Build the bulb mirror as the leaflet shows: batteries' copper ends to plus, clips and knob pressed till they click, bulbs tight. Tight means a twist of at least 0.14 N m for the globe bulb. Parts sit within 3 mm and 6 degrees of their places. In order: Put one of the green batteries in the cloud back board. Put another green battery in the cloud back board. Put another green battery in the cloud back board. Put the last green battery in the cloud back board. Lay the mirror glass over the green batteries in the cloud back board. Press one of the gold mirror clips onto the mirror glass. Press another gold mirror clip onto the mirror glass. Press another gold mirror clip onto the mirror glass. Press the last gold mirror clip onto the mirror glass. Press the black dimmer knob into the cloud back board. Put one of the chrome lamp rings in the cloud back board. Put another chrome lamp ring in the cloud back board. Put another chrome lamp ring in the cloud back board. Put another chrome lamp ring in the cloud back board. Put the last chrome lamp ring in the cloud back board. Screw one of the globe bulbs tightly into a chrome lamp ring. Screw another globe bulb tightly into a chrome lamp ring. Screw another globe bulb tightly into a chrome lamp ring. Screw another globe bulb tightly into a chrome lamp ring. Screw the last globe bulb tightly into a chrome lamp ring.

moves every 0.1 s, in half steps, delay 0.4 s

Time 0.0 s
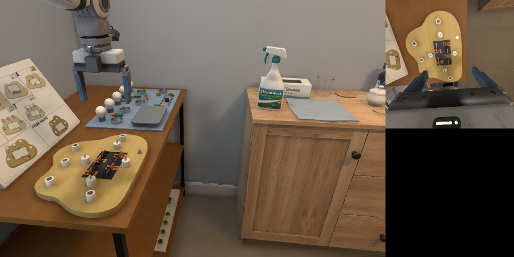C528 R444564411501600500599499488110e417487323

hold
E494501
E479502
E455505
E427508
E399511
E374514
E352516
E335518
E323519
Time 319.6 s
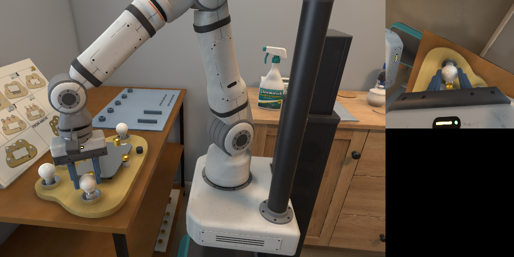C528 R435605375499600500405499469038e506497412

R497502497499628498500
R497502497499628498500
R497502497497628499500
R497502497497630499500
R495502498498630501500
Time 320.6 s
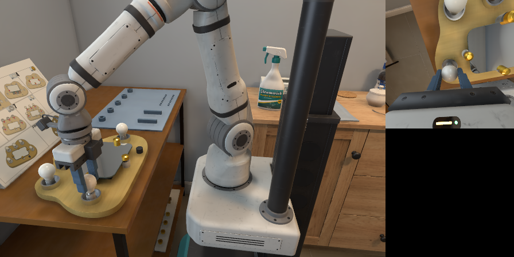C528 R436605375500600501535499594038e505497412

R496502502500630500500
R498502501500628500500
R498502501502628499500
R498502501502626499500
R499502503502588499500
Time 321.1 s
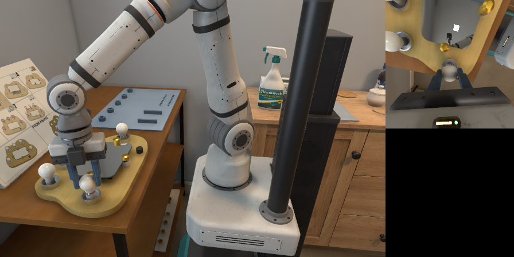C528 R435605375500600500600500510038e505497412

R500502500500540500500
hold
R500502500
hold
R500502500500480500510
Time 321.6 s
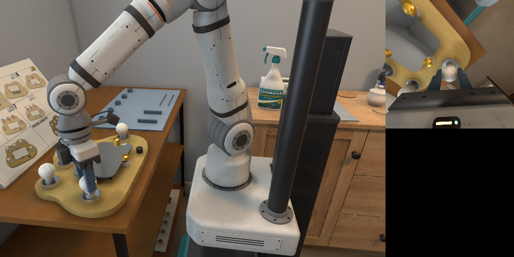C528 R435605375500600500566500425038e506497412

R500502500500434500508
R500502500500394500500
R500502500500374500500
R500500500498370501500
R500500500498372501500
R501500502498372501500
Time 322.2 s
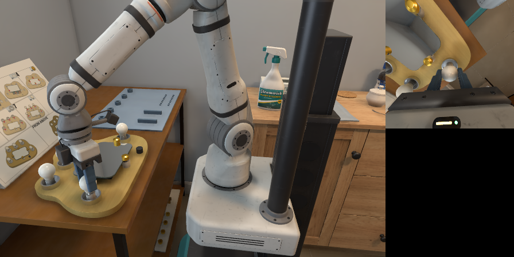C528 R435605375500600500578500437039e506497412

R500500500500372500500
R500500500500372500500
R500500500501372502500
R500500500498372501500
R500498500498372501500
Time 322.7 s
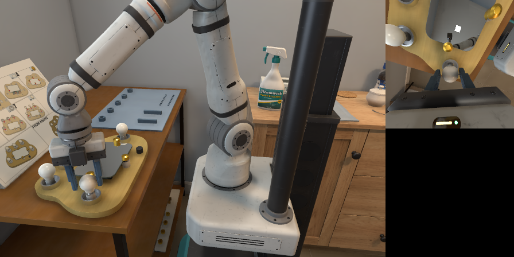C528 R435606375500600500591500542046e505497412

R500500500500372500500
R501500502501372502500
R500500500500372500500
R500500500498372501500
R500500500498372501500
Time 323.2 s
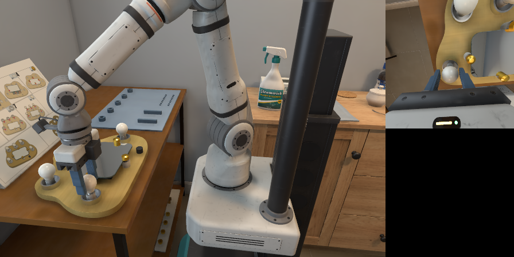C528 R435606375500600500502500600046e505497412

R500498500498372501500
R500498500501372502500
R500500500501372502500
R500500500501372502500
R500500500500372500500
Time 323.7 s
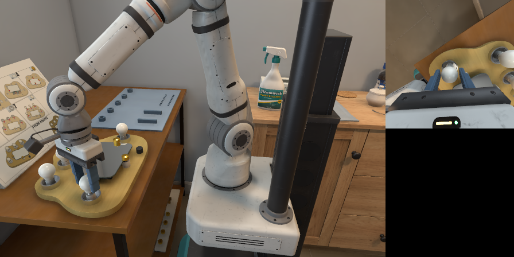C528 R435606375500600500411500545046e505497412

R500500500498372501500
R500500500498372501500
R500500500500410500484
R500500500500502500500
R500500500500584500500
